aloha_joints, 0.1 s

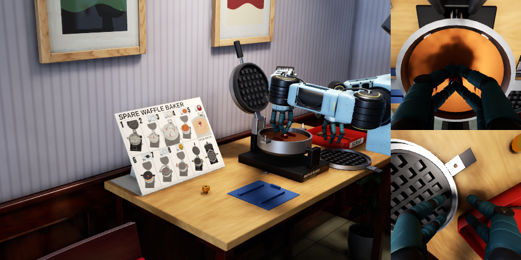R joints 87 67 -98 109 -95 81 -104, 448 -296 68, 0 0 -100, 83 -56 0, 33, tips 19 -25 131, 19 25 131, -19 25 131, -19 -24 131. L joints 95 9 -92 70 -85 90 -29, 517 -3 153, 0 0 -100, -1 -100 0, 0, tips 19 7 132, 19 -6 132, -19 -8 131, -19 7 131. Torso joints 663. Base. Camera -495 1502 664, 68 -68 -28, -71 -71 1
[1.652, 0.157, -1.610, 1.230, -1.488, 1.573, -0.506, 0.00, 0.019, 0.007, 0.132, 0.019, -0.006, 0.132, -0.019, -0.008, 0.131, -0.019, 0.007, 0.131, 1.522, 1.164, -1.702, 1.899, -1.650, 1.407, -1.808, 0.29, 0.019, -0.025, 0.131, 0.019, 0.025, 0.131, -0.019, 0.025, 0.131, -0.019, -0.024, 0.131, 0.663, 0.000, 0.000, 0.000]

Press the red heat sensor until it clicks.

[1.634, 0.153, -1.621, 1.223, -1.499, 1.556, -0.510, 0.00, 0.019, 0.002, 0.130, 0.019, 0.003, 0.129, -0.019, -0.003, 0.129, -0.019, 0.001, 0.129, 1.521, 1.161, -1.702, 1.893, -1.649, 1.407, -1.811, 0.29, 0.019, -0.024, 0.131, 0.019, 0.024, 0.131, -0.019, 0.024, 0.131, -0.019, -0.025, 0.131, 0.662, 0.000, 0.000, 0.000]
